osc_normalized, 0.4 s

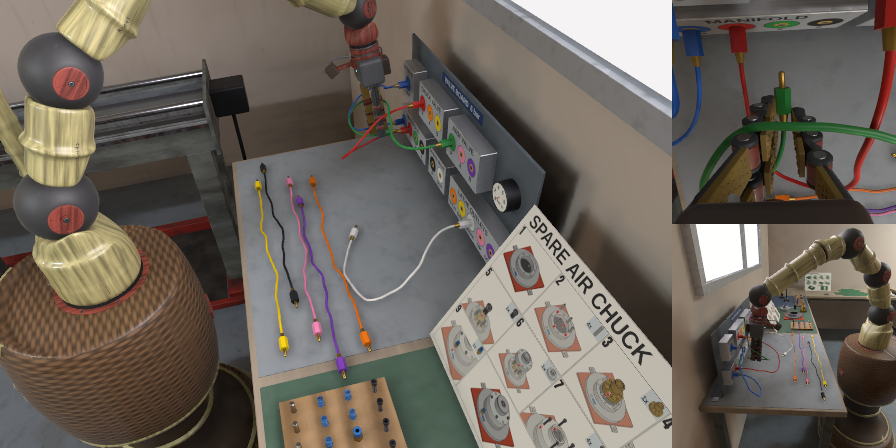R 710 121 891, 10 -11 -99, -22 -97 9, 13. Base. Camera 255 -801 1506, 24 71 -66, 91 -40 -9

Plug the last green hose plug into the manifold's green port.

[0.146, -0.045, -0.166, 0.000, 0.000, 0.000, 1.00, 0.000, 0.000, 0.000]
